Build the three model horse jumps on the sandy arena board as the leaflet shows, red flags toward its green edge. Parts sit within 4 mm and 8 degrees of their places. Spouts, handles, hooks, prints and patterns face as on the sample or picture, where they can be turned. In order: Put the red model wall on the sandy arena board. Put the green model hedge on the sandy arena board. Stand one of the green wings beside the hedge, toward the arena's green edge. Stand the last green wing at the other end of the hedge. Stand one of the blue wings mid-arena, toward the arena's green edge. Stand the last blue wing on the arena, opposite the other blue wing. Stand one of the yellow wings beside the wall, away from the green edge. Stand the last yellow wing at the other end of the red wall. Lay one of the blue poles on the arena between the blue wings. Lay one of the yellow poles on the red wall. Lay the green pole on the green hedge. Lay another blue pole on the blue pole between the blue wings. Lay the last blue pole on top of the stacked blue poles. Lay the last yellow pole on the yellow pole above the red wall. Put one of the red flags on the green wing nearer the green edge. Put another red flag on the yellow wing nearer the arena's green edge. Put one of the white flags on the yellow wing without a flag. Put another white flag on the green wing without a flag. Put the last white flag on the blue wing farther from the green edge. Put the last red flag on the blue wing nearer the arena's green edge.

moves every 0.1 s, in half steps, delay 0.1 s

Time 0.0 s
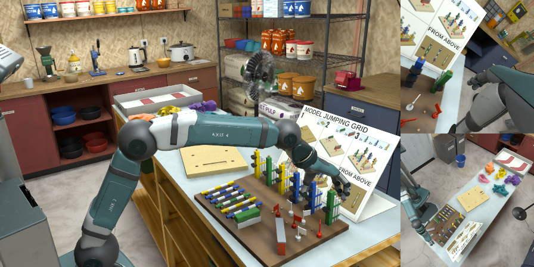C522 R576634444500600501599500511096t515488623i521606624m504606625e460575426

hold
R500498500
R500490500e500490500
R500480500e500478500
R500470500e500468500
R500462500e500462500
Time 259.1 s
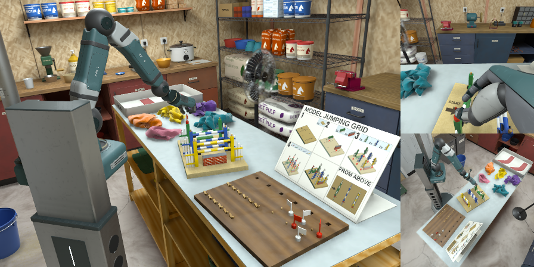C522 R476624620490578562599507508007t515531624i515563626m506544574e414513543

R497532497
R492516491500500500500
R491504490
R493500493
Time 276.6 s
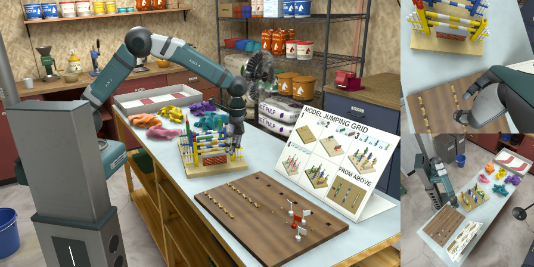C522 R520631520467580450544560567014t515527624i516567625m507544574e450530523

R551514437504574469500
R549514435507572469500
R549514435510572469500
R548516434510570469500
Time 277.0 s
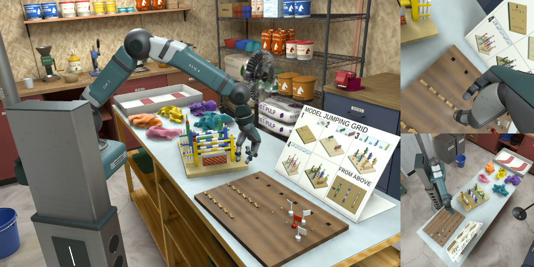C522 R531634507464589472583544533014t515526624i516567625m507544574e451531516

R548516434514570468500
R548516431516568467500
R548516431517568465500
R545516431520566463500
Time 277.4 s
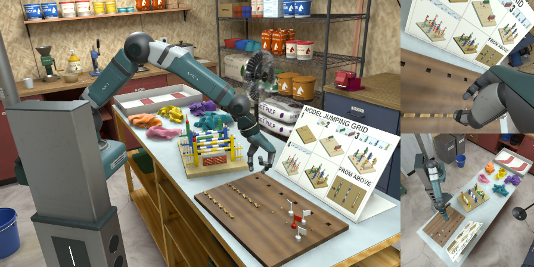C522 R542638494478597498597522489014t515526624i516567625m507544574e452533510

R545518431521566461500
R545518431524564461500
R547520430527562459500
R547522430529560457500
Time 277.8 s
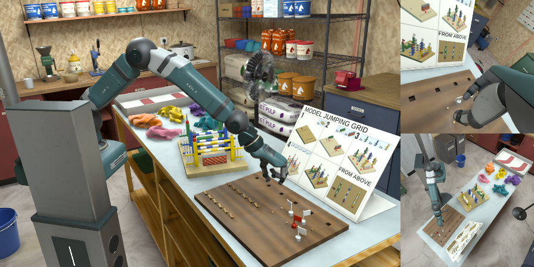C522 R552641482504598517587505452014t515526624i516567625m507544574e454536503

R545524431532556455500
R545524431533552453500
R542524437530546456500
R538522443529538460500
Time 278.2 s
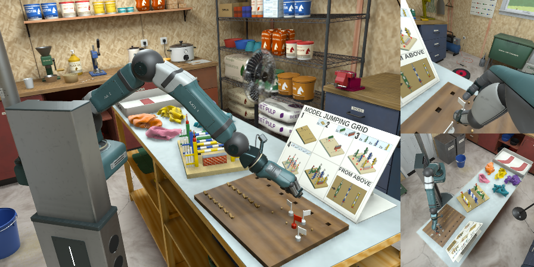C522 R563645468544585528560496420014t515526624i516567625m507544574e459544497

R532518455524530467500
R521514467518520475500
R511508482509510486500
R505502493503504494500
